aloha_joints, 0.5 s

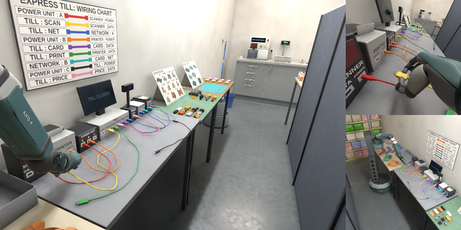R joints 45 71 83 -22 46, 573 -467 846, 53 7 -84, 17 -98 2, 5, tips 18 32 106, 18 60 108, 6 45 63. Torso joints 751. Base. Camera -150 -241 1343, 63 -69 -36, -73 -68 5
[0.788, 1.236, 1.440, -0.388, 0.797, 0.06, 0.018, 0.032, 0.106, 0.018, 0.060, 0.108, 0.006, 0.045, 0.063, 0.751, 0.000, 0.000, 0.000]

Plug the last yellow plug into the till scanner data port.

[0.725, 1.164, 1.563, -0.393, 0.641, 0.00, 0.019, 0.042, 0.102, 0.020, 0.049, 0.102, 0.006, 0.045, 0.063, 0.751, 0.000, 0.000, 0.000]
